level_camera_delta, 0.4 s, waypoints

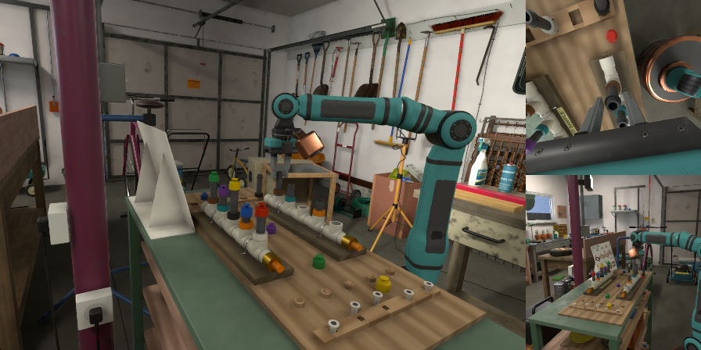R 69 223 1018, 0 100 0, 89 0 46, 35. Camera 376, 1 22 98, 100 -6 0

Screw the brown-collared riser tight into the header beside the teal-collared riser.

R500500499500522500485
